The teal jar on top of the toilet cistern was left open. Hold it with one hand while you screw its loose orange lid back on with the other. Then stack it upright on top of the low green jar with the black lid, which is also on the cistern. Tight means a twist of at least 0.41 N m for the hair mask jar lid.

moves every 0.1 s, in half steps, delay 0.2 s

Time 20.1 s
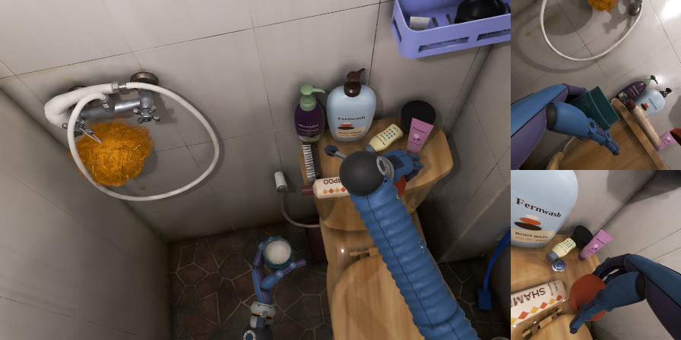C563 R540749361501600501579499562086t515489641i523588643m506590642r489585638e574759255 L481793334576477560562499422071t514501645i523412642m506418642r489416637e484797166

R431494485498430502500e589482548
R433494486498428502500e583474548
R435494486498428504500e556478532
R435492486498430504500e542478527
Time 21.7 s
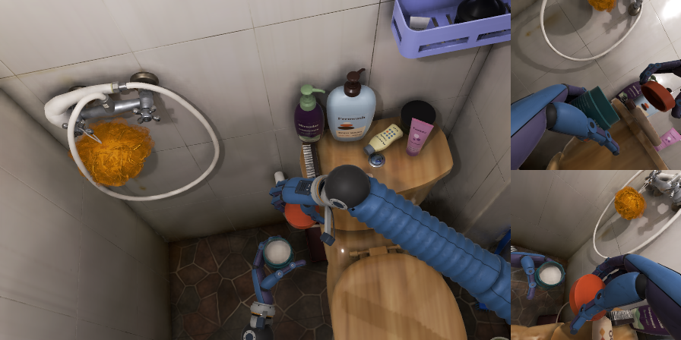C563 R491755347500600501407499537086t514488640i523588643m506590642r489585638e610744277 L481793334576477561562499422071t514501645i523412642m506418642r489416637e484797166

R481516483500430502500
R483516483500432502500
R483516481498432502500
R483516481498430502500
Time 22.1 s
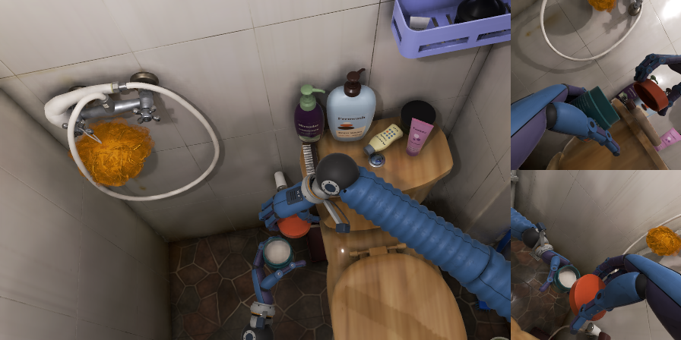C563 R487760344499600501401499485086t514488640i523588643m506590642r489585638e605739280 L481793334576477561562499422073t515502644i522412642m506418642r489416638e484797166

R481518481500430502500
R479518481500432500500e446440524
R477518478500432500500e452418533
R481516481500432500500e446410530
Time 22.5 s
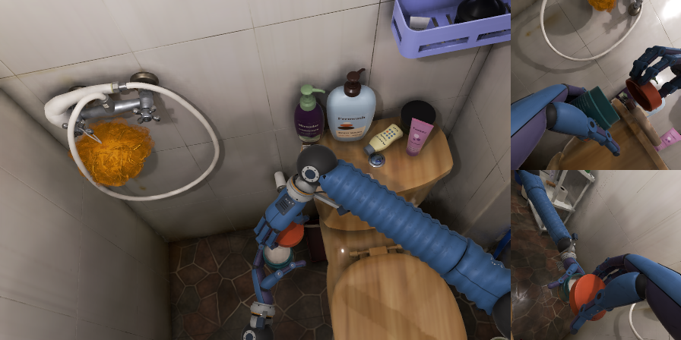C563 R482765339498600499422498438086t514488640i523588643m506590642r489585638e595733282 L481793334576477561562499422073t515502644i522412642m506418642r489416638e484797166

R481518479500436500500t501509503e434414522
R483520481500442500500e429424511
R485520485500450500500e432442497
R491524489500462500500e436462492
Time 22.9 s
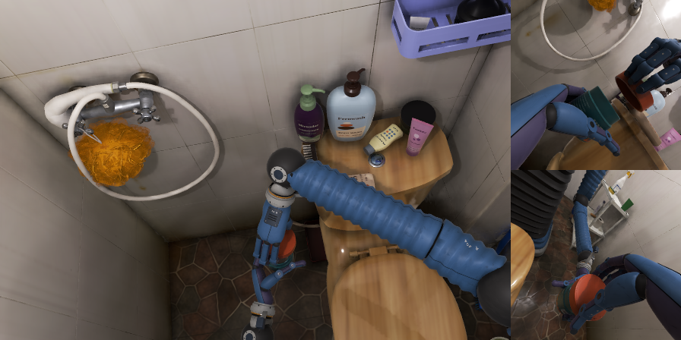C563 R477770335499600499461498408086t514488641i523588643m506590642r489585638e584716289 L481793334576477561562499422073t515502644i522412642m506418642r489416638e484797166

R497524492500474500500e451478491
R500518496500484500500e465488490
R502512498e474492492 Lt500474503i499520498
R502504498e482492497
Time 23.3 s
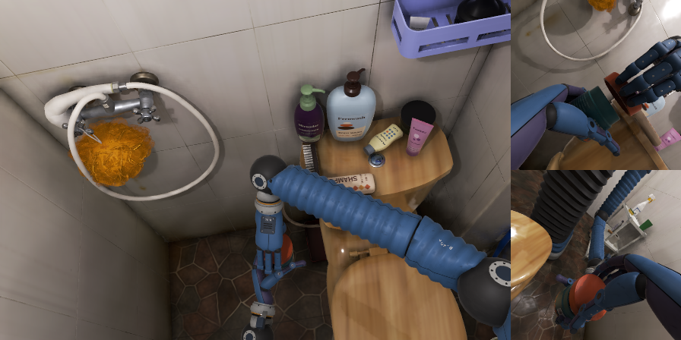C563 R475776333499600498486498401086t515489641i523588643m506590642r489585638e574707289 L481793334576477561562499422073t515502644i522412642m506418642r489416638e484797166

hold
hold
R502496498
hold
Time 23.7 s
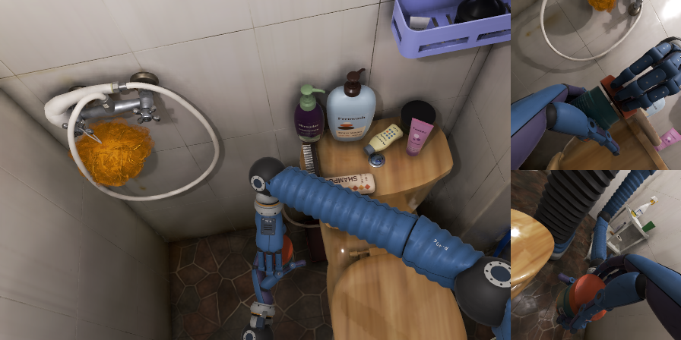C563 R475777333499600498487498401086t515489641i523588643m506590642r489585638e572705289 L481793334576477561562499422072t515502644i522412642m506418642r489416638e484797166

hold
R502496498502498500500
R502496496504498498500
R502502496
R502508498t499508502r501498499
R502510498
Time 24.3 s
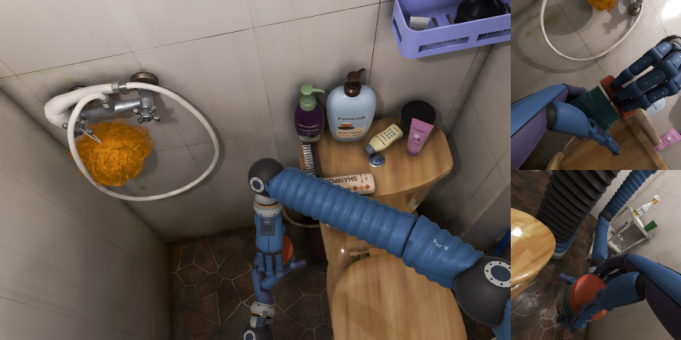C563 R475778333500600500488500401086t515489641i523588643m506590642r489585638e572705289 L481793334576477561562499422072t515502644i522412642m506418642r489416638e484797166

R502510498
R502506498
R502502498
hold
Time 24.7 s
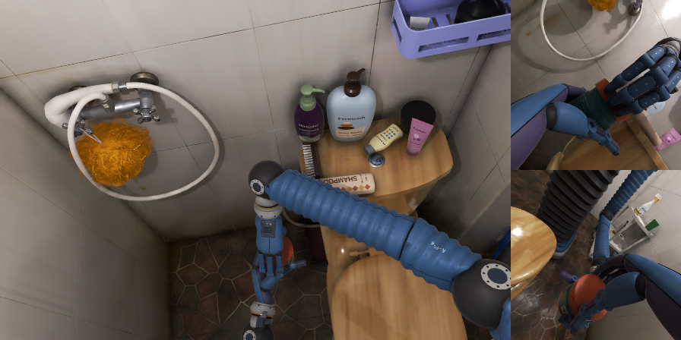C563 R475781333500600500488500401086t514488640i523588643m506590642r490585637e571706288 L481793334576477561562499422072t515502644i522412642m506418642r489416638e484797166

hold
hold
R502502498
R502506498
R502506496
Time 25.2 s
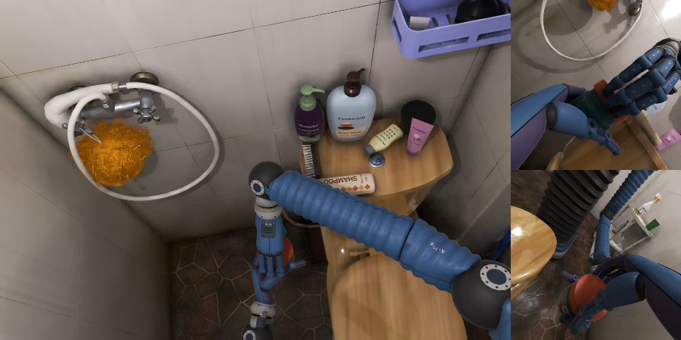C563 R475781334500600500488500401086t514488640i523588643m506590642r490585637e571706288 L481793334576477561562499422072t515502644i522412642m506418642r489416638e484797166

R502502496500502500500
R502500496500506500500
R502498496500510500500
R502496496500520500500t501508503i499496499m501496500r500499500
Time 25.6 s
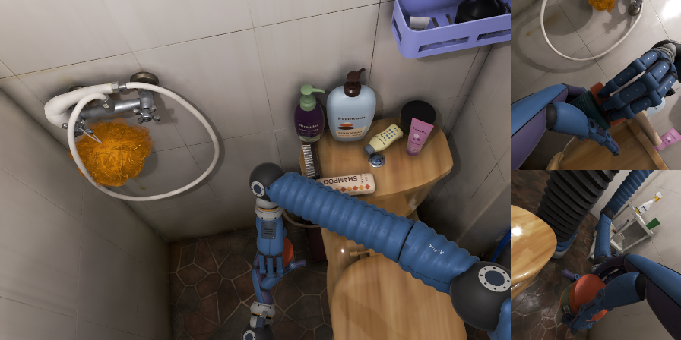C563 R475783333500600500487500401086t514488640i523588643m506590642r490585637e571707287 L481793334576477561562499422072t515502644i522412642m506418642r489416638e484797166

R502496496500532500500
R502496496500546502500e547516513
R500496496500558502500
R500494496498566502500
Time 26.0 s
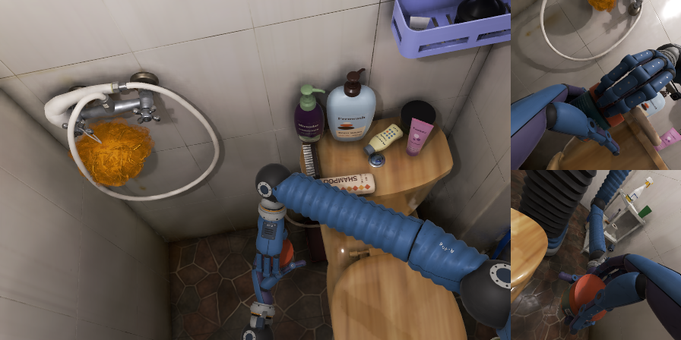C563 R475783333501600500469500405086t514488640i523587642m506590643r490586637e576710288 L481793334576477560562499422072t515502644i522412642m506418642r489416638e484797165

R500496496498570502500
R500496496500572500500e572518509
R500496496500572500500
R498494496500572502500
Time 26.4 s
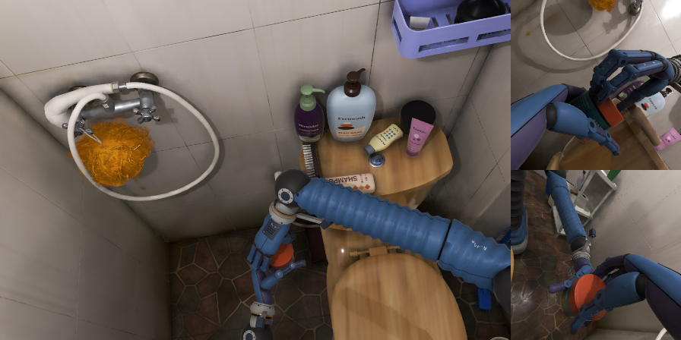C563 R475784333501600499427500432086t515488641i523588642m507590643r490586637e591714291 L481793334576477560562499421072t515501644i522411642m506418642r489415638e484797166

R498496496500574502500e558500508
R498496498500574502500
R498496498500572502500
R500496498498570502500e526510498
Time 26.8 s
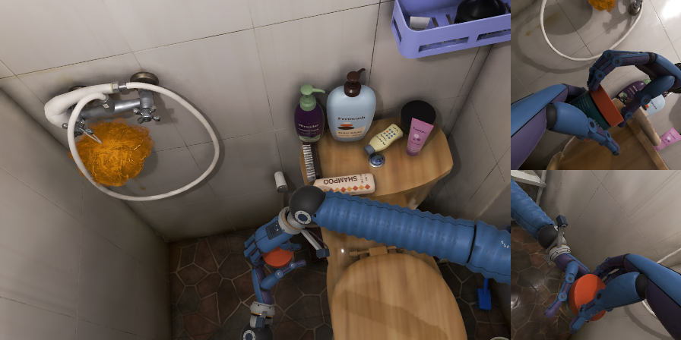C563 R474784332501600499402501480086t515488641i523588642m507590643r490586637e606715293 L481793334576477560562499421072t515501644i522411642m506418642r489415638e484797166

R498496498498570502500e515522493
R498498500500570500500
R498496500500572500500
R498496500500574500500
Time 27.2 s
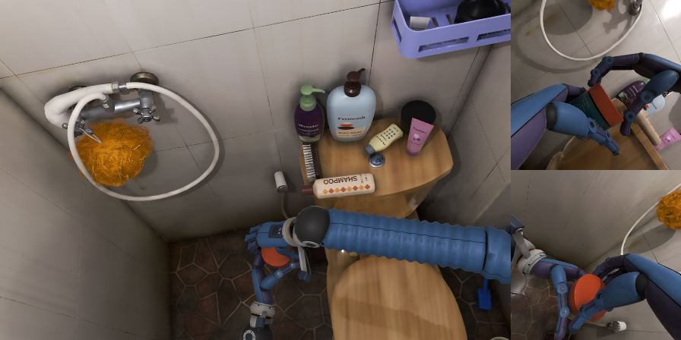C563 R474784332500600497405501532086t515488641i523588642m507590643r490585637e613715293 L481793334576477560562499421072t515501644i522411642m506418642r489415638e484797166

R500496500500574500500
R500496500502572498500
R500496502502572498500e455524485
R498496502500574498500
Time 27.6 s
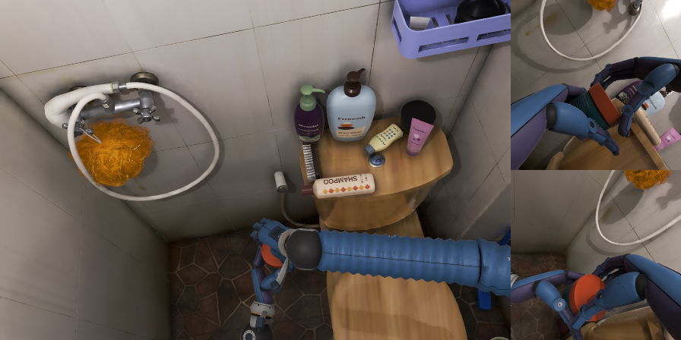C563 R473784332498600497435501576086t515488641i523588642m507590643r490585637e611720291 L481793334576477560562499421072t515501644i523411642m506418642r489415638e484797166

R500496502500574498500e441506490
R502500502500574498500e436498494 L502496498500500500500
R502496502500574496500
R504496502498572496500e427498487
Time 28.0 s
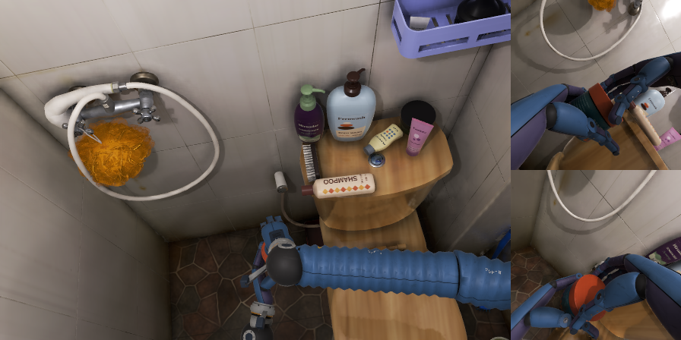C563 R472784333497600497484502599086t514488641i522587642m507590643r490585637e602724288 L481793334576477560562499421072t515501644i522411642m506418642r489415638e484797166

R502498500498572496500e428472497
R504496500500566496500t502508503i500497500m499497500e432472495
R504498500500556496500e440480492
R504496500498542498500e452476497
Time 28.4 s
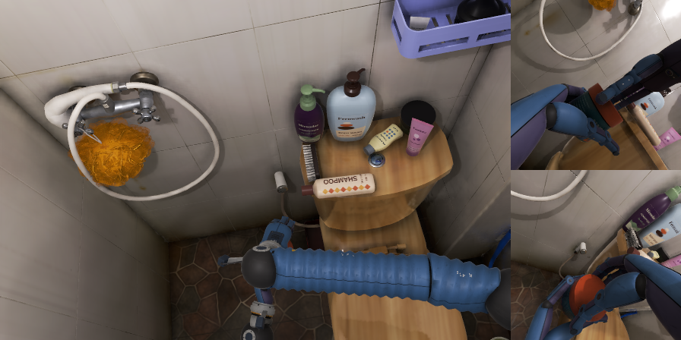C563 R472784334497600498536503593086t514488641i522587642m507590643r490585637e589722287 L481793334577477560561499421072t515501644i522411642m506418642r489415638e484797166

R504498500498530498500t501506502i500497500
R504496498500518498500t500502501i500499500m500499500
Rt500499501i500501500m500501500r500501500
R502496498500500498500t499498502
